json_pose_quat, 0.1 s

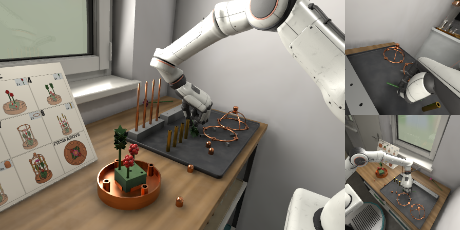R 585 -372 31, 11 -22 -97, -91 -42 0, 0, tips 22 55 176, 24 76 178, 9 62 101, -14 57 90, -30 56 81. Base. Camera 228 486 412, 44 -82 -36, -86 -50 11
{"arm": {"position": [0.585, -0.372, 0.031], "rotation": [0.065, 0.835, -0.536, 0.106], "gripper": 0.000, "thumb": [0.022, 0.055, 0.176], "index": [0.024, 0.076, 0.178], "middle": [0.009, 0.062, 0.101], "ring": [-0.014, 0.057, 0.090], "little": [-0.030, 0.056, 0.081]}, "base": [0.000, 0.000, 0.000]}

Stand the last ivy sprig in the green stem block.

{"arm": {"position": [0.586, -0.371, 0.036], "thumb": [0.023, 0.066, 0.172], "index": [0.026, 0.064, 0.173], "middle": [0.009, 0.062, 0.097], "ring": [-0.014, 0.057, 0.086], "little": [-0.029, 0.057, 0.078]}}
